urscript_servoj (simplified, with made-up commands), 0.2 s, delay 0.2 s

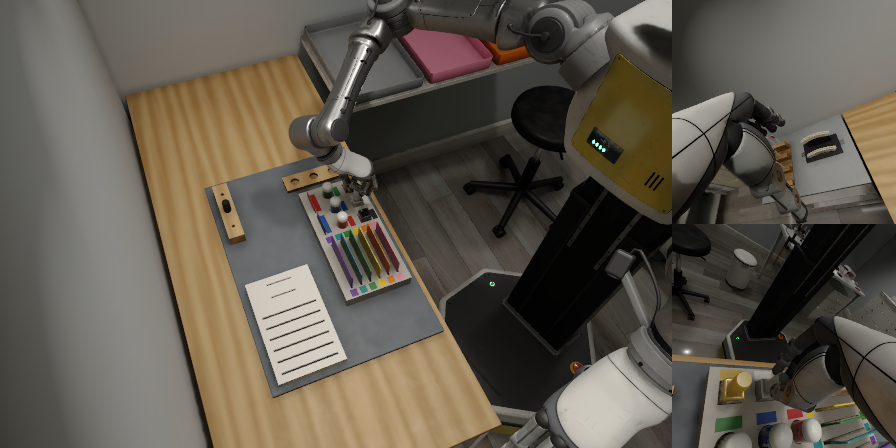R joints 18 74 -42 105 107 -84 -113, 378 -446 97, -2 2 -100, -71 70 3, 11, tips 16 36 134, 25 63 135, 6 64 135, -12 47 60. L joints 72 59 -36 117 66 -103 62, 648 223 557, 0 0 -100, -100 0 0, 104, tips 9 10 133, 25 -112 135, 7 -113 135, -11 -113 131. Torso joints 868. Base. Camera 920 199 1156, -34 -46 -82, -81 59 0
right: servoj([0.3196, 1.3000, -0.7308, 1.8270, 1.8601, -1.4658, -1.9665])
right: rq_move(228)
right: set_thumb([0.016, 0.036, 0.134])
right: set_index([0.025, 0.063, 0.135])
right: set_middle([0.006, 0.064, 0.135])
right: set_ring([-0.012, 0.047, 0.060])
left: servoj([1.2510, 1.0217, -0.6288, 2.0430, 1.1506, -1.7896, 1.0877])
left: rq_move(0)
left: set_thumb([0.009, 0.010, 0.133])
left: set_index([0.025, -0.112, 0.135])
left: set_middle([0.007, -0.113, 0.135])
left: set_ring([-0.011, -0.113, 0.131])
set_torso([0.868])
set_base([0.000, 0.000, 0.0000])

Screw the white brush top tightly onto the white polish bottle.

right: servoj([0.0335, 1.4571, -0.5894, 1.9247, 2.0101, -0.8424, -1.4411])
right: rq_move(255)
right: set_thumb([0.012, 0.052, 0.128])
right: set_index([0.024, 0.055, 0.132])
right: set_middle([0.006, 0.057, 0.132])
right: set_ring([-0.011, 0.046, 0.060])
left: servoj([1.2532, 1.0201, -0.6304, 2.0399, 1.1499, -1.7902, 1.0864])
